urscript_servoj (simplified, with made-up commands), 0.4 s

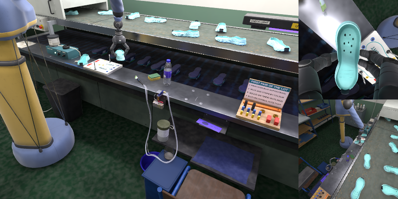R joints 32 104 -84 110 -39 -3 -7, 284 -778 908, 0 2 -100, -21 98 2, 56, tips 0 -40 169, 15 39 170, -15 39 170. Torso joints 914. Base. Camera -1419 -1101 1562, 83 3 -55, 4 -100 1
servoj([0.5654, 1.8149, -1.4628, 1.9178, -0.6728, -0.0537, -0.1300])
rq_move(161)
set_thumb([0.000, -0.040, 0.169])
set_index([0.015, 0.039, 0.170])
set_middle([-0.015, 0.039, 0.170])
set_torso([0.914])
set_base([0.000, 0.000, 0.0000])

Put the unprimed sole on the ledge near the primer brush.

servoj([0.4600, 1.7639, -1.5069, 1.7093, -0.5180, 0.0551, -0.7901])
rq_move(185)
set_thumb([0.000, -0.035, 0.168])
set_index([0.015, 0.035, 0.170])
set_middle([-0.015, 0.035, 0.170])
